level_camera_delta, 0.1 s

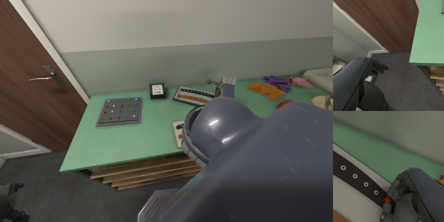R 378 571 654, 0 100 -1, 37 0 93, 5, tips 17 32 107, 19 57 109, 6 45 63, -10 43 57, -22 42 51. L -455 447 18, 0 100 0, 76 0 -65, 96, tips 15 12 123, 21 -106 124, 4 -106 125, -13 -107 122, -28 -104 102. Base. Head -50 48. Camera 597, 0 75 67, 100 0 0

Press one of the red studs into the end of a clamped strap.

R499478500500500500505t500497500i500503500m500500500r500500501l501499501 L500500500500500500500 B500500500 E501500
